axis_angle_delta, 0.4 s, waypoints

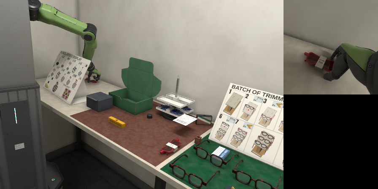R 246 -615 19, 31 7 -95, 17 -99 -2, 41, tips 15 8 124, 15 85 125, 6 44 74, -10 40 66. Base. Camera -1450 114 578, 76 -55 -34, -56 -82 7

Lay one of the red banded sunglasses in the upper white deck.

position: 0.0 0.0 0.0; rotation: -0.58 -0.73 -0.38 0.1; gripper: 3.1; thumb: 0.0 0.7 0.0; index: 0.0 -0.6 0.0; middle: 0.0 0.0 0.0; ring: 0.0 0.0 0.0
base: 0.0 0.0 0.0
